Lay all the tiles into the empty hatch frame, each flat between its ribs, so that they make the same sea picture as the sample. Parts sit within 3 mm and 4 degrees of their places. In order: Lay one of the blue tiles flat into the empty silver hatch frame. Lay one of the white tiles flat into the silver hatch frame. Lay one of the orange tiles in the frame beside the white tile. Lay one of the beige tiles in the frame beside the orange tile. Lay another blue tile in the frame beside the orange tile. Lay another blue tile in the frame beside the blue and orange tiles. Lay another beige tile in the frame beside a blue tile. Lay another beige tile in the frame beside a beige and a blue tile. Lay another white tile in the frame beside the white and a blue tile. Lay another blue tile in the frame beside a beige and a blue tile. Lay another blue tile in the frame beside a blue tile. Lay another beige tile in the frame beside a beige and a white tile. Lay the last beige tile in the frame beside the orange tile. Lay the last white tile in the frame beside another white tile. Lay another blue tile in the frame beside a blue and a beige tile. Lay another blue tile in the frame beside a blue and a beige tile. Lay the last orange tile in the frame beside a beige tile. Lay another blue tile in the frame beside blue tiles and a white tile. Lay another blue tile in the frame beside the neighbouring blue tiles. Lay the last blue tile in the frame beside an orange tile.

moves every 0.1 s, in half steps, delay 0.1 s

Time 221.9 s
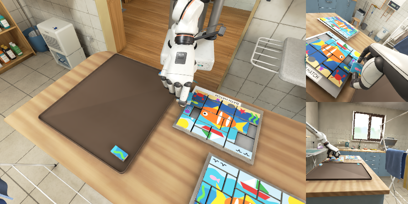C552 R534621348515599494466500406028t523533655i524600657m509564589r485561580l468559573e546505472

R541498466499506498500
R544500462499506498500
R546500459499506498500
R552498453499506498500
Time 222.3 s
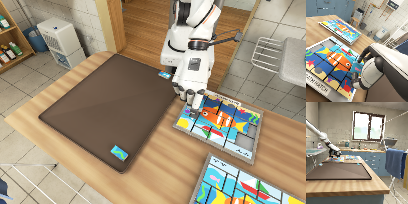C552 R544621339515599493462499407028t523533655i524600657m509564589r485561580l468559573e545504466

R559498448499506498500
R569498438497508499500
R576498432497508499500
R582500427499508498500
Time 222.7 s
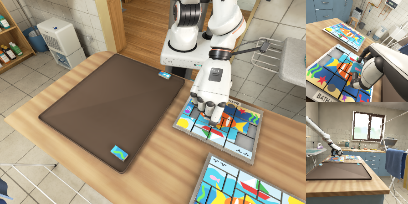C552 R558621327515599492457499410028t523533655i524600657m509564589r485561580l468559573e546505454

R583502424499510498500
R570504435497508499500
R558506446497506499500
R540508464497504499500
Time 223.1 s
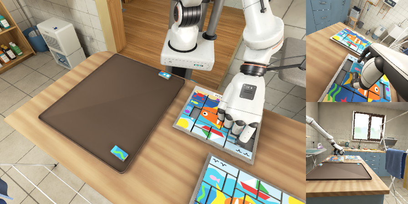C552 R575622311515599491452500412028t523533655i524600657m509564589r485561580l468559573e553510437

R523508479497502499500
R508506494
R500506500
R497504504
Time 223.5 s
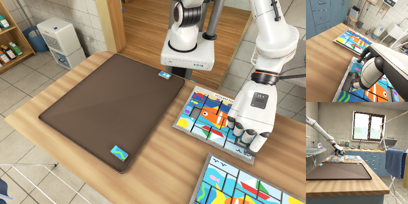C552 R580624306515598491450499413028t523533655i524600657m509564589r485561580l468559573e556513431

R497502504
hold
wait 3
R497496504
hold
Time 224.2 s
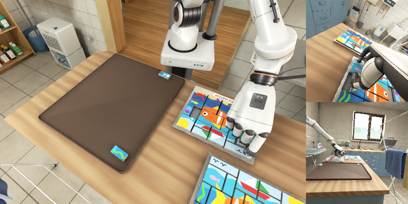C552 R580625306515598490450499413028t523533655i524600657m509564589r485561580l468559573e556513431

hold
hold
R497500504
R497504504500502500500
R497506504
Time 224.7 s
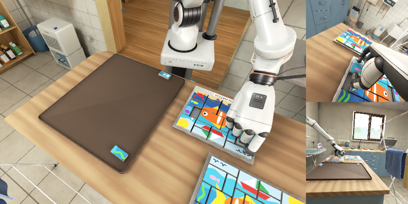C552 R579626307515598490450499413028t523533655i524600657m509564589r485561580l468559573e556512431

R498506501
R498506501
R499508503
R499506503
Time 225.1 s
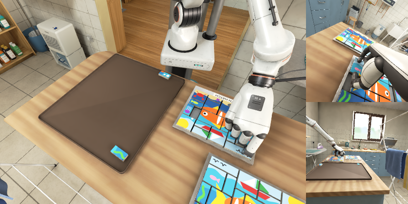C552 R579627307515598490449499414028t523533655i524600657m509564589r485561580l468559573e556513430

R499502503
hold
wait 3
Rt501507498i501493498
Rt500499500i500499500
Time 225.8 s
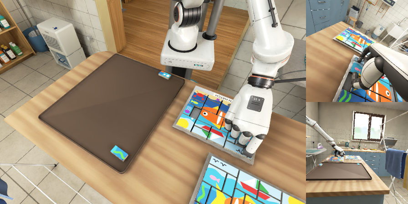C552 R580628307515598490450499414028t523533655i524600657m509564589r485561580l468559573e556513429

Ri500501500
R498500501t500498500i500502500
Rt499497500i499503502
Rt499497501i499503503
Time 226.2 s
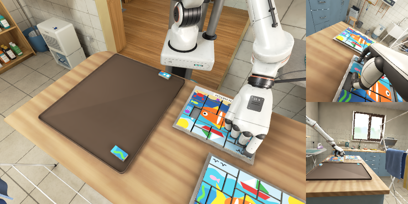C552 R580628307515598490450499414029t523532655i524600656m509564589r485561580l468559573e557513429

Ri499504504
Ri499505503
R497498504i499506504
R497490504
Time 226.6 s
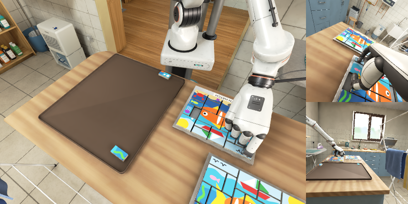C552 R580628307515598490449499414031t523529656i523600658m509564589r485561580l468559573e557513430

R498488501i499506503
R498492501i500504501
R498496501t500500501i500499498m500498506r501499502l500499502
Rt500501501i500496497m500499508r501495505l501496505
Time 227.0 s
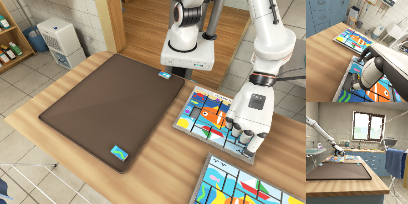C552 R580626307515598490449499414035t523529656i523607662m509564589r485561580l468559573e556513430

Rm500500508r501497509l501498507
R492494502t501507497i501494496m500499511r500498511l501498509
R480488501t502512497i502489497l501500507
R461484498500502500500i502489498
